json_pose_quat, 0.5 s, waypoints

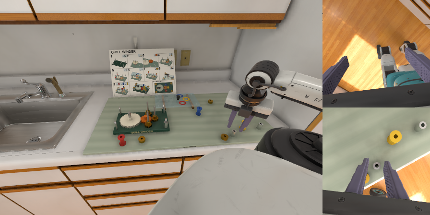R 136 -579 66, 4 -29 -95, -99 -12 0, 34. L 319 192 244, 0 0 -100, 0 -100 0, 128. Base. Head -51 35. Camera 125 -69 445, 51 -64 -57, -78 -62 0
{"right": {"position": [0.136, -0.579, 0.066], "rotation": [0.098, 0.739, -0.656, 0.113], "gripper": 0.034}, "left": {"position": [0.319, 0.192, 0.244], "rotation": [0.000, 1.000, 0.000, 0.000], "gripper": 0.128}, "base": [0.000, 0.000, 0.000], "head": [-0.897, 0.610]}

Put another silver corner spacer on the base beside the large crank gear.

{"right": {"position": [0.135, -0.581, 0.033], "rotation": [0.098, 0.740, -0.656, 0.113]}}
